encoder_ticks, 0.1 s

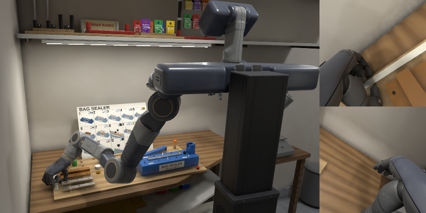R joints 47 82 -54 96 59 -97 35, 542 -240 362, 0 0 -100, 100 0 0, 96, tips 15 -12 123, 21 106 124, 4 106 125, -13 107 122, -28 104 102. L joints 64 33 -41 65 -14 -79 72, 408 599 7, 0 0 -100, 11 -99 0, 12, tips 17 -28 106, 17 -67 108, 6 -43 74, -10 -41 66, -22 -39 59. Torso joints 647. Base. Camera -736 491 657, 92 -30 -25, -30 -95 3
2588,2976,1428,3145,2721,945,2443,96,15,-12,123,21,106,124,4,106,125,-13,107,122,-28,104,102,2778,2427,1578,2790,1891,1153,2867,12,17,-28,106,17,-67,108,6,-43,74,-10,-41,66,-22,-39,59,647,0,0,2048

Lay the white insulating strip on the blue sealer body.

2588,2976,1428,3144,2721,945,2444,96,15,-12,123,21,106,124,4,106,125,-13,107,122,-28,104,102,2778,2427,1577,2788,1890,1154,2869,7,17,-33,106,17,-66,107,6,-43,74,-10,-41,66,-21,-39,59,647,0,0,2048
